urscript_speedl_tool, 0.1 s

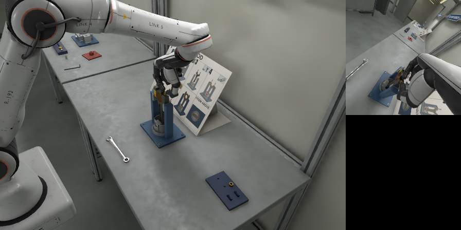R -23 563 849, 0 100 1, -53 0 85, 5, tips 24 47 155, 27 83 157, 9 63 102, -14 59 90, -31 57 82. Base. Camera 778, 0 62 79, 100 0 0

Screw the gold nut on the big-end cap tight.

speedl(in_tool([0.000, 0.000, 0.000, 0.00, 0.00, 0.00]), a=5)
rq_move(255)
set_thumb([-0.041, 0.030, 0.002])
set_index([0.031, -0.023, 0.000])
set_middle([0.000, 0.000, 0.000])
set_ring([0.000, 0.000, 0.000])
set_little([0.000, 0.000, 0.000])
set_base([0.000, 0.000, 0.00])
